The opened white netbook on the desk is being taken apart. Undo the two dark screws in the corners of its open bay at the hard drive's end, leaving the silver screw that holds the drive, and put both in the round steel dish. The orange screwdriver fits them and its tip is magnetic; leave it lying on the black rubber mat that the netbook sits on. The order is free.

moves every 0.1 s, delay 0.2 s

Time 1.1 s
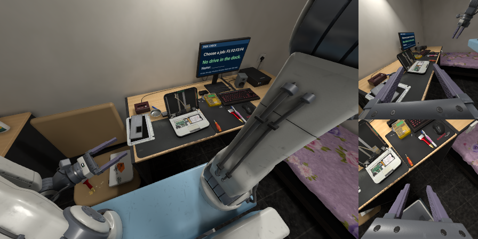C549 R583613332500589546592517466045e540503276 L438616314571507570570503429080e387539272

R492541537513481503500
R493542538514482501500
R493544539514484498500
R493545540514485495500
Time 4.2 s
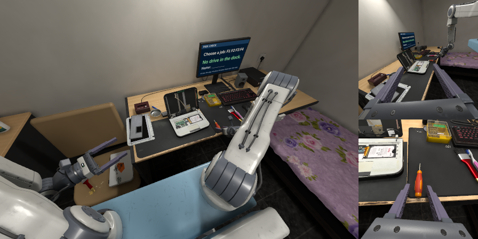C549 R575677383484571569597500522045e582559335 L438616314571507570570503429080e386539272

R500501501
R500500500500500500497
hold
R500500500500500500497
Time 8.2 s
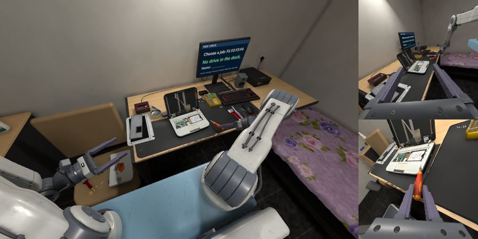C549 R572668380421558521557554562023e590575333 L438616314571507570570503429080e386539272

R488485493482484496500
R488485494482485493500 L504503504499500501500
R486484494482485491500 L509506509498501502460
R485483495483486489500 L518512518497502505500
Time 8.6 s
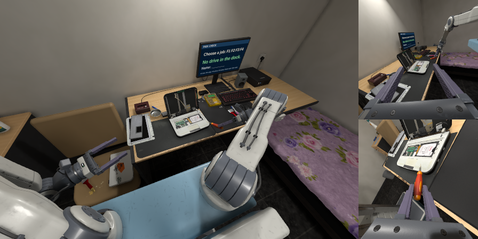C549 R569664378421562495547565559023e584576338 L438616314571507570570503429080e387539273

R483483495483486487500 L526518527495502507500
R483483495485487486500 L534523535494503509500
R482484496486488484500 L540525540494503510500
R481484496487489483500 L544525541495503510500
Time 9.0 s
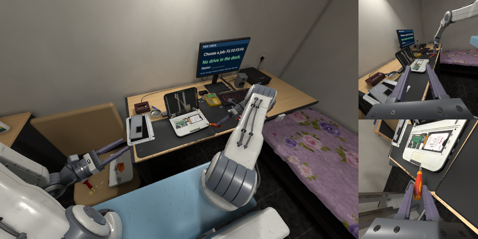C549 R565659376430567475547570554023e578574342 L443619318572512569569504428040e390539279

R480484496488490481500 L546524540496502510500
R479484496489490480500 L548523539496502510500
R478484496491491478500 L551523538496502510500
R478485496492492478500 L555522538497502509500
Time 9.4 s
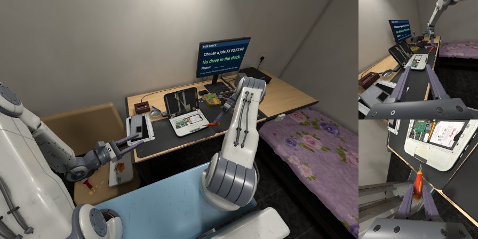C549 R559655375447573457553569550023e567568346 L455627331572523565566506425040e405539295

R478485496494493478500 L558521537498502509500
R478486495496493477500 L561519535498502508500
R477487495497494477500 L562518533499501507500
R477488494499494477500 L563516530499501506500
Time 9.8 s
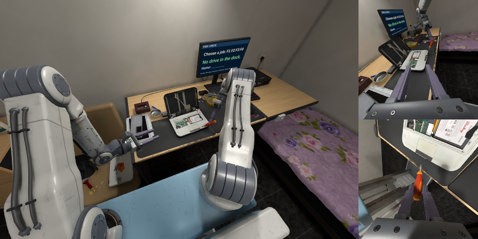C549 R552650374469578446563560549023e555561349 L472634343571533562563510423040e425540307

R478490495500495477500 L564516527500501505500
R479490494502496476500 L565514524500501504500
R479491494503496476500 L565514521500501504500
R479493493505497476500 L564513519
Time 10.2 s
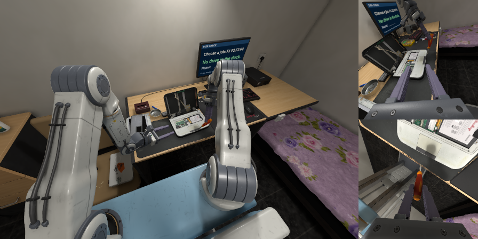C549 R544646372496582443574541553023e540551348 L494640353570539560560514421040e452543312

R479494492506497476500 L563513517499501502500
R481495493507498478500 L558514518
R484495494507498481500 L553515520
R488496495505498485500 L547518524
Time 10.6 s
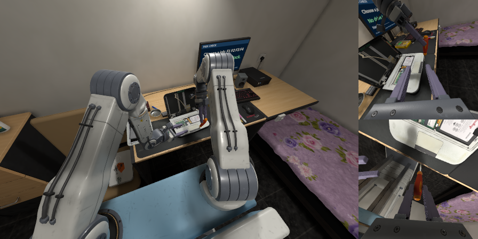C549 R539644370516583446580521557023e531547346 L511644359569541560559516421040e465545311

R491497497504499489500 L542520527
L535519526
R497499499501500497500 L528516523
L520511517
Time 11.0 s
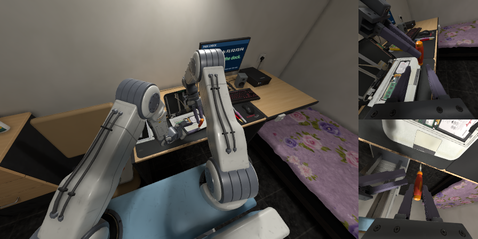C549 R534643368533581452581503559023e522544343 L527649366569541559559515420040e476552311

L513508511
L507504506
hold
hold
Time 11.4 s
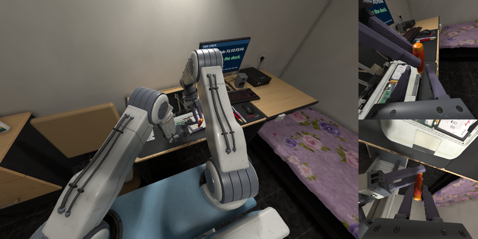C549 R533642368535581453581500559023e521544343 L535654372569541559559515420040e480559312

L500500500500500501460
hold
hold
hold
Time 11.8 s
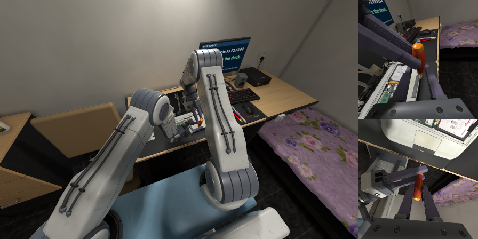C549 R533642368535581453581500559023e521544343 L536654373569542559559515420019e480559312

hold
hold
R500501499500499500513 L500499500500500499500
hold
hold
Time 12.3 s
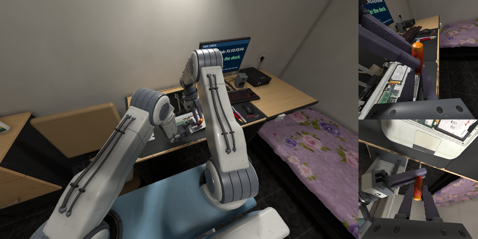C549 R533642368535581453581500559022e521544343 L536654373569542559559516421015e481559312

hold
R500500500501499501500
R500500500503497503500
R500501501506495506500
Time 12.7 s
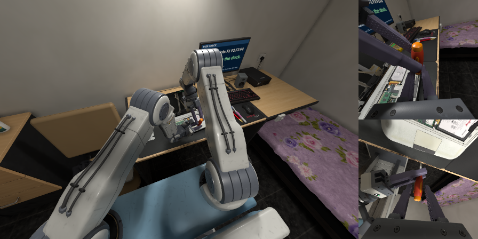C549 R533643368535581453580500560035e521544343 L536654373569541559559516421015e480559312

R501501501509492509500
R501502501512489512500
R501502501514487514500
R500502500515486515500
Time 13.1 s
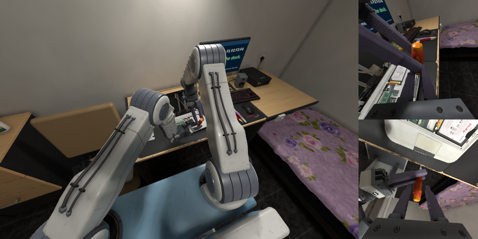C549 R534643368531587462575501566035e523538339 L536654373569542559559515421015e481559312

R499501501515486515500
R499501501514486515500
R499501501514486515500
R499501501515486515500
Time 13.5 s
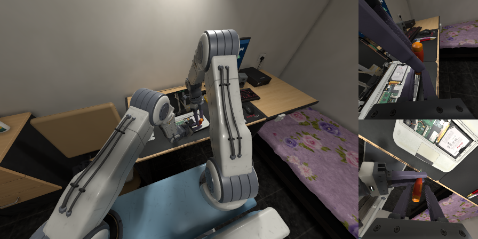C549 R534644368523595478566501575035e525530334 L536654373569542559559516421015e481559312

R499500500515486516500
R499500500515486516500
R499500500514486515500
R499499500513487513500
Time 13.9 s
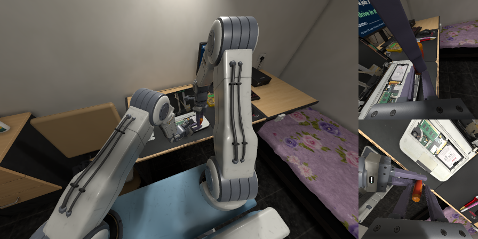C549 R533644369508600496554499584035e530523327 L536654373569542559559516421015e481559312

R499499501511489511500
R500499501508493508500
R500499501505496504500
hold
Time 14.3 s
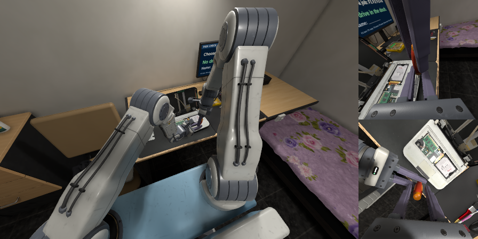C549 R533644369493599510542494590035e535520322 L536654373569542559559516421015e480559312

R500500500
R500500499500499500464
hold
R500500500
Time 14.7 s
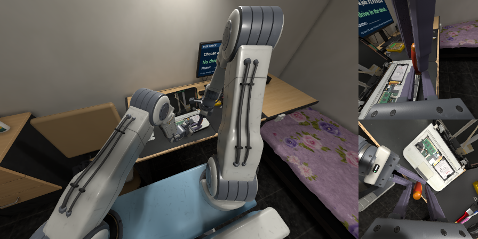C549 R533644369491599513540492591034e536519321 L536654373569542559559516421015e481559312

hold
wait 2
L500500500500500500530
hold
hold
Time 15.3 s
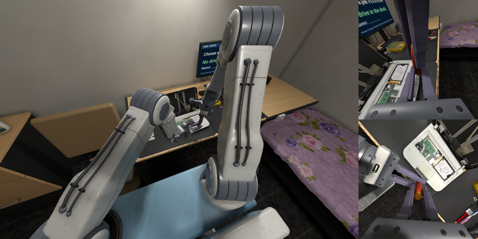C549 R533644369491599513540492591019e536519321 L536654373569542559559515421015e481559312

hold
L497498498500500500460
L493496495500500500460
L486491489500500500512
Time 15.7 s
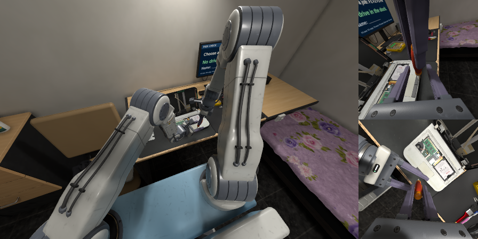C549 R533644369491599512540492591019e536519322 L536654373569542559559515421045e481559312

L477486482
R501501502500501500500 L465482475500499500500
R503501504 L454479472499497500500
R506502511499502499500 L445479474498494500500
